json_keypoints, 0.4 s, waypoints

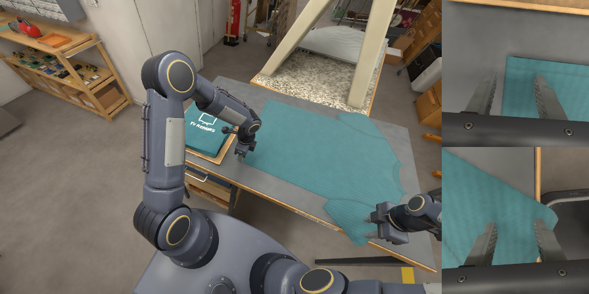R 353 -399 857, 0 0 -100, -100 0 0, 44. L 449 113 857, 0 0 -100, 100 0 0, 44. Base. Head 25 55. Camera 38 30 1507, 52 24 -82, 42 -91 0
{"right": {"points": [353.2, -398.8, 976.6, 384.9, -398.5, 856.5, 320.9, -398.7, 856.6]}, "left": {"points": [449.4, 113.0, 976.9, 481.1, 112.8, 856.8, 417.1, 113.0, 857.0]}, "base": [0.0, 0.0, 0.000], "head": [0.435, 0.959]}

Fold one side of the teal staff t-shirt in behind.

{"right": {"points": [353.1, -398.7, 977.0, 383.3, -398.7, 856.9, 322.3, -398.6, 857.1]}, "left": {"points": [449.6, 113.3, 977.0, 479.6, 113.2, 856.9, 418.6, 113.4, 857.1]}}
